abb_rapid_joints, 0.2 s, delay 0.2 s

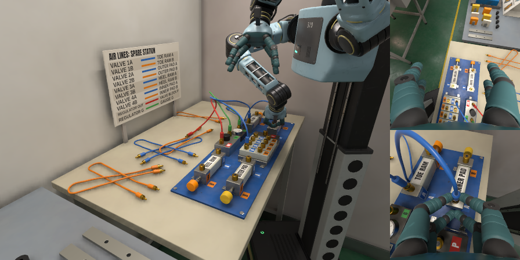R joints 79 -6 -125 110 -83 92 132, 163 -94 90, -19 -64 -74, -97 26 2, 7, tips 19 -9 129, 19 13 130, -19 4 130, -19 -5 130. L joints 143 29 -117 131 -70 102 64, 346 204 385, 22 60 -77, 94 -35 0, 112, tips 19 66 131, 19 -66 131, -19 -66 131, -19 66 131. Torso joints 842. Base. Camera 506 910 495, 1 -92 -40, -100 0 -2
T_ROB_R: MoveAbsJ [79.2,-5.6,-125.4,109.7,-82.7,91.7,131.9], vmax, fine, tool0;
T_ROB_R: g_MoveTo 6.6;
T_ROB_R: Set_thumb [19.0,-9.5,129.3];
T_ROB_R: Set_index [18.6,13.3,129.9];
T_ROB_R: Set_middle [-18.6,3.8,129.7];
T_ROB_R: Set_ring [-18.6,-5.2,129.6];
T_ROB_L: MoveAbsJ [142.7,29.5,-117.4,131.2,-70.0,102.0,63.8], vmax, fine, tool0;
T_ROB_L: g_MoveTo 111.7;
T_ROB_L: Set_thumb [18.6,66.1,131.1];
T_ROB_L: Set_index [18.6,-66.1,131.0];
T_ROB_L: Set_middle [-18.6,-66.1,131.0];
T_ROB_L: Set_ring [-18.6,66.1,131.0];
Set_torso [841.8];
Set_base [0.0,0.0,0.0];

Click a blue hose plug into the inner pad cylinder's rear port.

T_ROB_R: MoveAbsJ [78.6,-5.5,-126.4,109.2,-83.9,90.7,131.7], vmax, fine, tool0;
T_ROB_R: g_MoveTo 0.0;
T_ROB_R: Set_thumb [18.0,19.5,109.3];
T_ROB_R: Set_index [18.6,-29.3,94.2];
T_ROB_R: Set_middle [-18.6,-36.0,91.8];
T_ROB_R: Set_ring [-18.6,34.6,92.7];
T_ROB_L: MoveAbsJ [142.7,29.5,-117.3,131.0,-69.9,102.1,63.6], vmax, fine, tool0;
Set_torso [841.0];
